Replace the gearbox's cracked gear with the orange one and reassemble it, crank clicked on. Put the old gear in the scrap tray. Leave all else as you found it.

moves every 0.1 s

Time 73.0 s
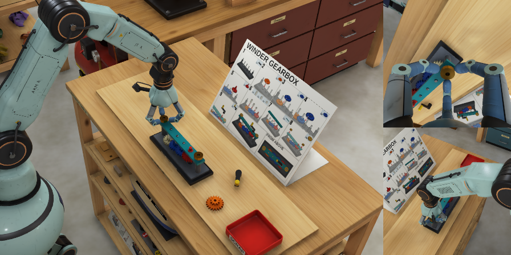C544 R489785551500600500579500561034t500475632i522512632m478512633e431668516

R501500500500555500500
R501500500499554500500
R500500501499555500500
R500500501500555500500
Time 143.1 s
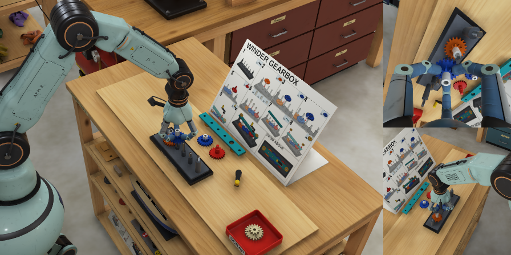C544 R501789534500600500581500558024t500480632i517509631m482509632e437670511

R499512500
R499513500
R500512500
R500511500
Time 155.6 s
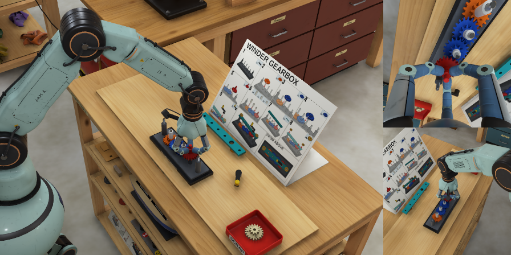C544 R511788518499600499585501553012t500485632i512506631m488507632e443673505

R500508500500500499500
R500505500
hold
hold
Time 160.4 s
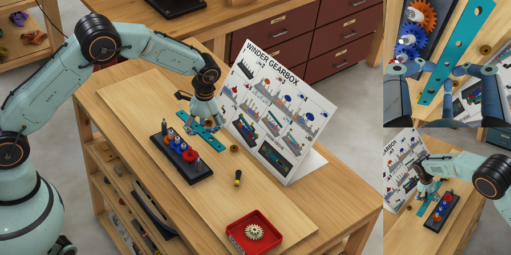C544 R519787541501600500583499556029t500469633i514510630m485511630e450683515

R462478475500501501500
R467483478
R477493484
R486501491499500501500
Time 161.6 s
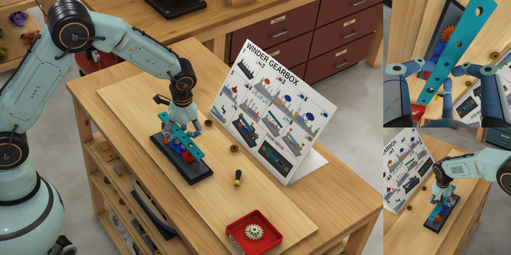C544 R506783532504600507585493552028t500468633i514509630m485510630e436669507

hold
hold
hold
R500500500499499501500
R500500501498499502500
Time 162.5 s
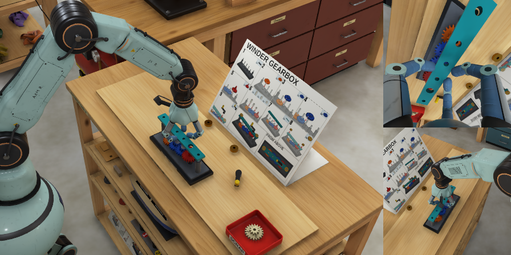C544 R506785532502600505585495553028t500467634i514509630m485510630e438670508

Rt500507498i501494498m502493496
hold
hold
hold
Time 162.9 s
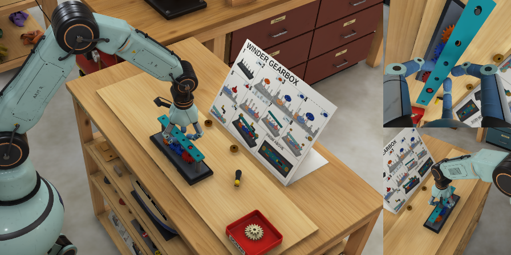C544 R506786532502600505585495553029t500467634i514509629m486509630e438670508

R500504500499500501500
R500507500498500501500
R500508500497500502500
R500508500
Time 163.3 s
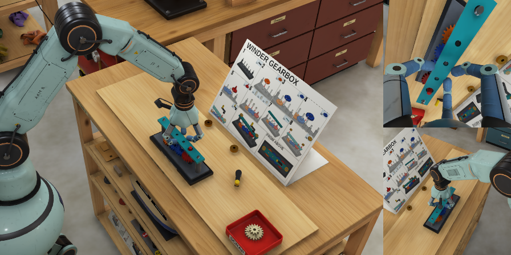C544 R506789532500600502585498553029t500467634i514509629m486509629e440672509

R501505500499500501500
hold
hold
Rt500506497i500497499m501496498
R500499500t500502499i500499500m500498499
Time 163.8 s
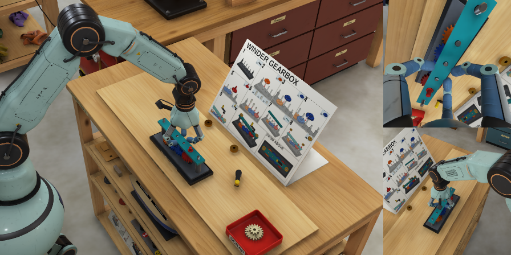C544 R506790532500600502585500553029t500466634i514508629m486509629e441673510

Rt500499501i501501500m499501500
R500498500t500497504i503502500m497502500
Rt500495507i505502500m495502500
R500497500t500494509i514507507m486507507
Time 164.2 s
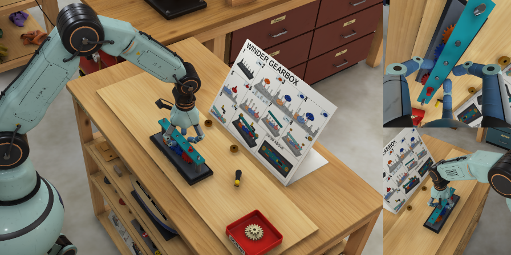C544 R506789532500600502585500553038t500462640i518510629m482511630e441673510

R500492500t500499502i513507507m487507507
R500486500t500503496i510506506m490506506
R500480500t500504494
R503479500t500506495i497499497m502498497
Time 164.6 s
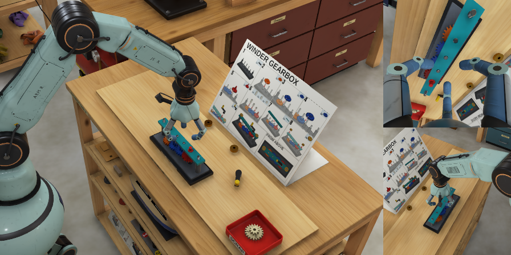C544 R506783532500600502585499553054t500463638i530517637m470518637e438670509

R515491502t500508494i497498496m503498496
R530506505i497498497
R541519507499499500500t500502498i497499499m503498499
R547526508i496498499m504497499
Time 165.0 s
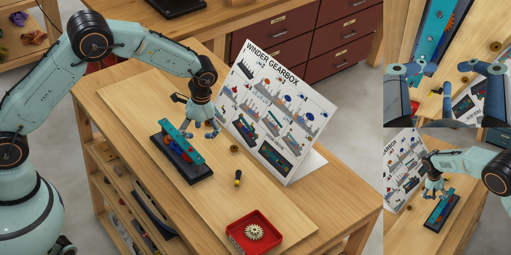C544 R517784534499600501584500553044t500471633i526515633m474515633e446677510

R550530508
R550530507500499499500t500499501
R545527507t500500499i497498499m503499499
R539524506500499499500t500502499i500500501m501500500
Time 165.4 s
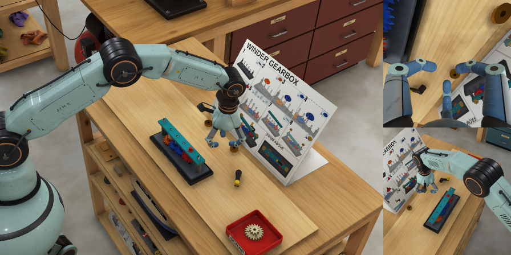C544 R540798537499600500584501555038t500470633i522513632m478513632e462699513

R529518505t500505498i497498499m503498499
R519512503t500508498i494496497m506496497
R509505502t500508497i491495495m509495495
Rt500499501i503502501m497502501
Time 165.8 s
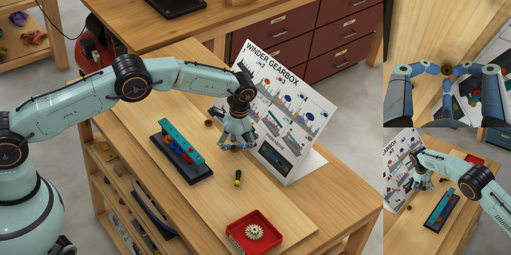C544 R547802538499600500584501555023t500478630i516509629m484509629e468713514

hold
R500500500t500496502
R501501500
R500504500
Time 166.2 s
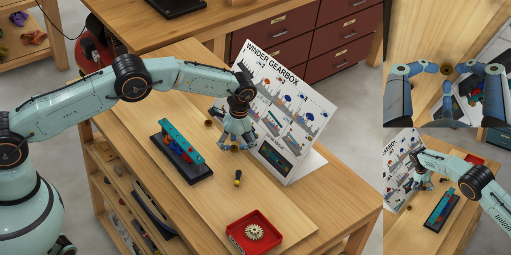C544 R548802538500600500584500555036t500474632i522513632m478513632e468713514

R500507500
R500508500
R500508500t500506500i496498500m504498500
R500506500
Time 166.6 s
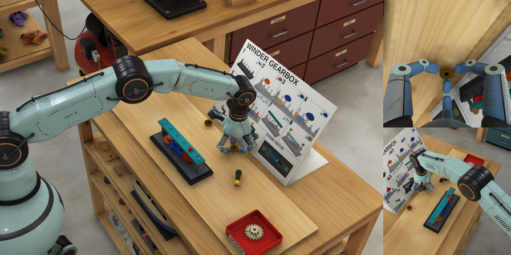C544 R547806538500600500584500555032t500477633i521512632m479512632e469714514

Rt500505500i496498500
Rt500503500i496498500m504498500
R500500500t500500499i499499499m502499499
Rt500502498i496497497m505497497
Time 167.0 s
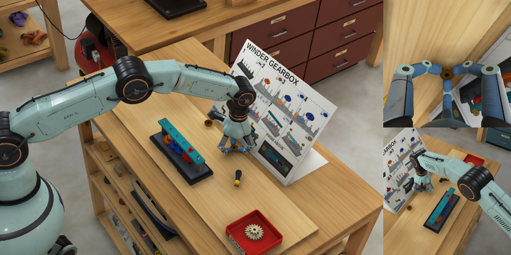C544 R548806538500600500584500555025t500480632i517510632m482511632e469715514

R500499500i496497497
R500493500t500503498
R500485500t500503498i495498498m505497497
R500479500i496498498
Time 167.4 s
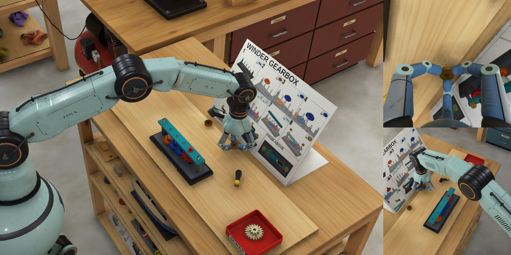C544 R548802538500600500584500555023t500481631i516509631m483510631e468713514

R499476499t500504499i494497498m506496497
R492477493
R484479485
R474479475t500505498i494497497
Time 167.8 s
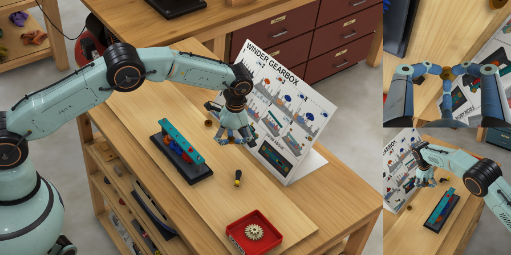C544 R544793535500600500584500555022t500481632i516509631m483510631e465703512

R466479467t500505497
R461479463t500506497i493497496m508495496
R460480463t500506496i492496495m509494495
R463483465
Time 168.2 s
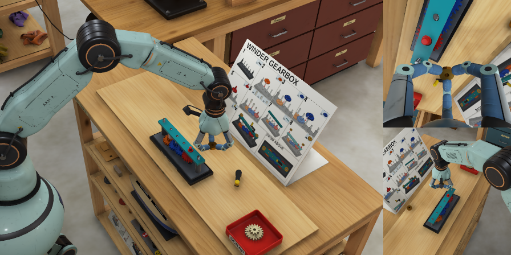C544 R526783518501600501584499555022t500481632i516509631m483510632e452681505

R468487470
R478495479m508494495
R487502487
R494504494t500504497i494497496m506495496
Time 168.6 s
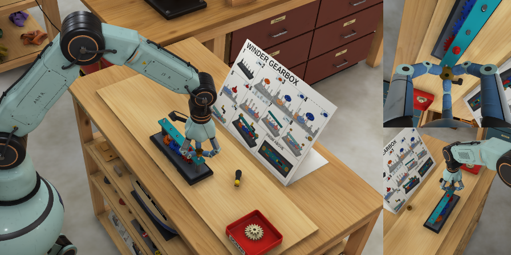C544 R517782510500600500584500555022t500481632i516509631m483510632e444673501

Rt500503498i496498497m505496497
hold
Rt500504498i495498497
Rm506496497
R500503500
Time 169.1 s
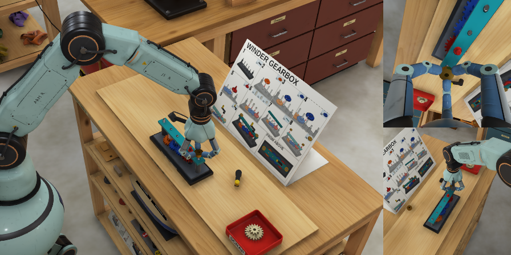C544 R517782510500600500584500555022t500480632i516509631m483509632e444673500

R500506500499500502500
R500507500m506496496
R500507500
R500504500
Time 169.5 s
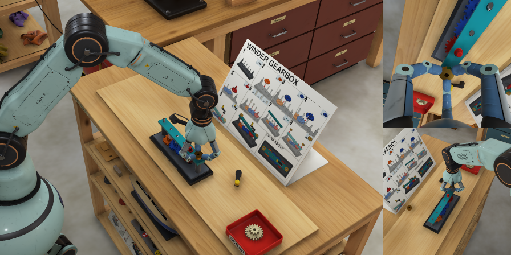C544 R517785509498600499584502555022t500481632i516509631m483509632e446674501

hold
R500500500
hold
Rt500503498i496498498m505497497
Rt500501499i499499499m502499499
R500499500t500499500i501501500m499500500
R500498500t500497500i503502500m497502500
R500497500t500495500i504503500m496502500
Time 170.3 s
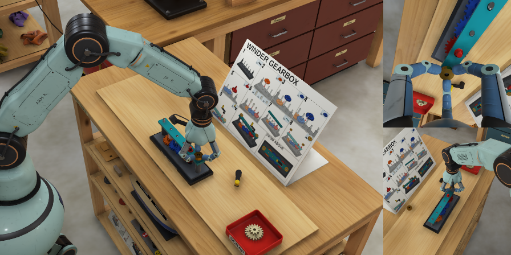C544 R517785510498600499584502555026t500479632i517510631m481510632e446674501

R500491500
R500486503i503502500m498502500
R502489515i502501501
R505496529m499501501
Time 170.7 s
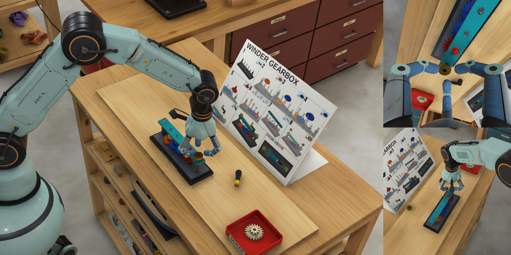C544 R517780512498600499584502555034t500475632i521512632m478512632e444673502

R507505543500500499500
R509512552
R509516557
R509517558
